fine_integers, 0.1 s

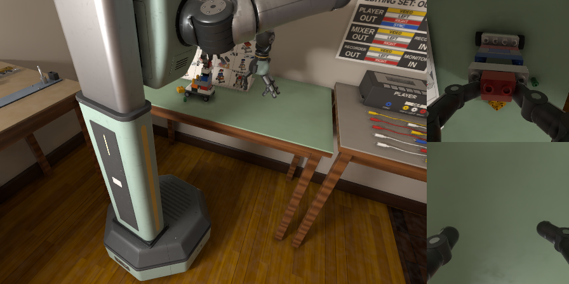R 460 -243 816, 0 0 -100, -1 -100 0, 76, tips 0 -48 145, 23 103 129, 0 46 146, -23 103 129. L 381 -27 916, 2 0 -100, -98 -19 -2, 25, tips 0 22 144, 23 -86 142, 0 -21 146, -23 -82 144. Base. Camera -510 -574 1299, 68 37 -63, 52 -85 7
46009,-24254,81637,-31391,122,-72,7595,0,-4789,14461,2303,10294,12875,0,4576,14608,-2303,10273,12894,38092,-2662,91577,-24108,19936,-295,2472,0,2154,14387,2303,-8634,14165,0,-2088,14576,-2303,-8203,14382,0,0,0

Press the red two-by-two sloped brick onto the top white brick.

46050,-24253,81603,-31394,122,-69,7633,0,-4831,14463,2303,10286,12884,0,4673,14596,-2303,10275,12917,37931,-2543,90620,-24108,19938,-240,986,0,-255,13376,2303,-8686,14136,0,1662,12694,-2303,-8169,14399,5,-14,0
